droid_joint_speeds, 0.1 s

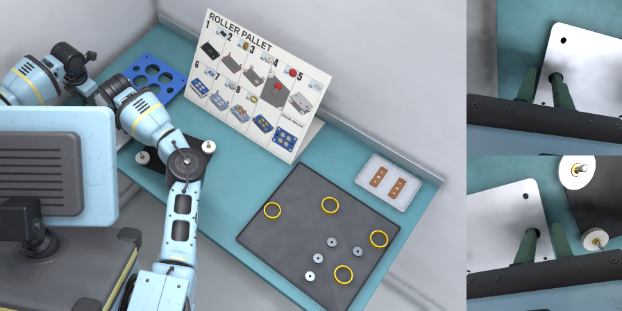R joints 117 -2 -81 54 81 -95 83, 600 28 31, 0 0 -100, -45 -89 0, 27. L joints 123 16 -97 45 96 -88 2, 684 195 29, 0 0 -100, -45 -89 0, 27. Torso joints 354. Base. Camera -94 -442 1231, 48 11 -87, 19 -98 -2

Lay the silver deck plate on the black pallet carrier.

[-0.05, 0.01, -0.01, 0.01, -0.03, 0.04, 0.00, 0.75, -0.04, 0.01, 0.00, 0.02, -0.02, 0.04, 0.01, 0.76, 0.000, 0.000, 0.000, 0.00]
